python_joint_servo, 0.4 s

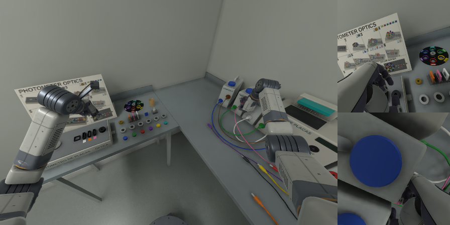R joints 58 31 -10 47 31 -88 151, 733 -486 98, 80 17 -57, -54 -20 -82, 12, tips 17 28 106, 17 67 108, 6 43 73, -10 40 65, -22 39 58. L joints 30 45 -8 123 31 -107 69, 530 340 195, 19 -22 -96, -74 -67 0, 13, tips 17 -27 106, 17 -67 108, 7 -43 74, -10 -40 66, -22 -39 60. Torso joints 714. Base. Head 0 43. Camera 133 0 581, 73 0 -68, 0 -100 0
right.servo_j([1.015, 0.542, -0.173, 0.820, 0.543, -1.541, 2.629])
right.gripper.move(0.012)
right.move_thumb(0.017, 0.028, 0.106)
right.move_index(0.017, 0.067, 0.108)
right.move_middle(0.006, 0.043, 0.073)
right.move_ring(-0.010, 0.040, 0.065)
right.move_little(-0.022, 0.039, 0.058)
left.servo_j([0.530, 0.779, -0.136, 2.152, 0.542, -1.873, 1.198])
left.gripper.move(0.013)
left.move_thumb(0.017, -0.027, 0.106)
left.move_index(0.017, -0.067, 0.108)
left.move_middle(0.007, -0.043, 0.074)
left.move_ring(-0.010, -0.040, 0.066)
left.move_little(-0.022, -0.039, 0.060)
torso.move(0.714)
base.move(0.000, 0.000, 0.000)
head.move(0.000, 0.750)

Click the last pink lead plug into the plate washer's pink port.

right.servo_j([0.918, 0.578, -0.138, 1.068, 0.570, -1.671, 2.690])
right.gripper.move(0.013)
right.move_thumb(0.016, 0.027, 0.107)
right.move_index(0.017, 0.066, 0.108)
right.move_middle(0.006, 0.044, 0.074)
right.move_ring(-0.010, 0.040, 0.066)
right.move_little(-0.021, 0.039, 0.060)
left.servo_j([0.530, 0.779, -0.135, 2.152, 0.542, -1.873, 1.198])
left.move_index(0.018, -0.067, 0.107)
left.move_middle(0.007, -0.044, 0.074)
left.move_little(-0.021, -0.039, 0.060)
